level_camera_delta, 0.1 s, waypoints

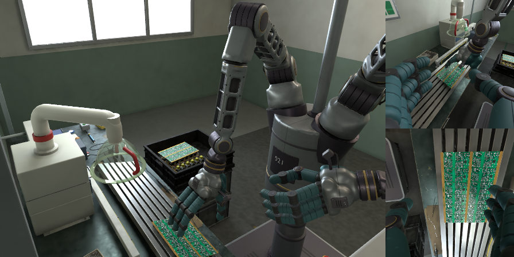R 35 872 925, -21 97 -14, -81 -26 -53, 198, tips 0 -114 232, 37 112 235, 0 112 235, -37 112 235. L 262 585 748, -88 34 33, 35 0 94, 99, tips 0 65 232, 37 -62 234, 0 -63 234, -37 -62 234. Camera 1749, 0 44 90, 100 -1 0

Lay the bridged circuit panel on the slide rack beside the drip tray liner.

R480510480500502500501t500500500i500500500m500500500r500500500 L500500500500500500501t500500500i500500500m500500500r500500500
